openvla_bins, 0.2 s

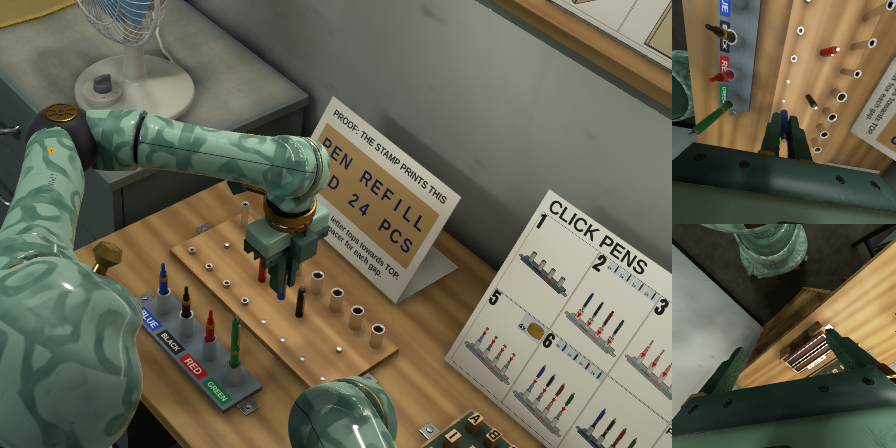R -16 323 1000, -10 73 68, -21 -68 70, 110. L -75 78 1416, -10 72 68, 74 -40 54, 11. Base. Camera 1159, 10 -73 -68

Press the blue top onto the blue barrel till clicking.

128 128 128 128 128 128 255 94 113 124 128 128 128 0 128 128 128
